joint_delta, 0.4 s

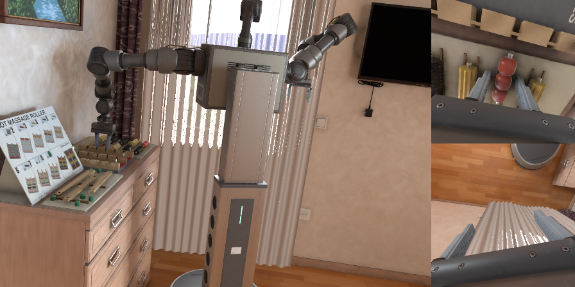R joints -12 132 2 133 -52 21 146, 344 -451 347, 0 0 -100, 0 100 0, 110. L joints 80 70 -122 88 -50 -2 88, 385 577 25, -2 1 -100, 35 94 0, 46. Torso joints 890. Base. Camera -1693 612 601, 93 -28 -24, -26 -96 11

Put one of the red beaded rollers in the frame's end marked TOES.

L500500500500499501500454 B500500500
